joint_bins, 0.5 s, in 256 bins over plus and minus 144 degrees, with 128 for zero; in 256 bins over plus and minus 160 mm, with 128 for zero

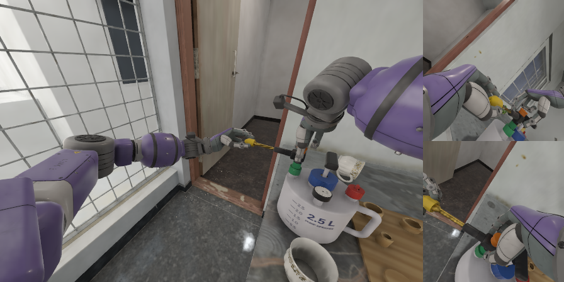R joints 138 5 -88 74 69 -80 65, 623 90 219, 0 -1 -100, 100 10 0, 35, tips 15 22 124, 24 73 125, 6 72 125, -10 40 66. L joints 103 67 -86 82 32 44 126, 611 243 210, 9 -100 0, -94 -9 -32, 18, tips 16 -30 124, 24 -63 125, 6 -63 125, -10 -41 62. Torso joints 288. Base. Head 40 28. Camera 191 59 447, 68 57 -47, 64 -76 0

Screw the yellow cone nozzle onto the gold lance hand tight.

128 128 128 128 128 128 128 95 128 128 128 128 128 128 128 128 128 128 128 128 124 111 136 99 125 162 100 5 128 124 127 128 130 128 127 129 127 128 127 124 128 128 128 128 128 128
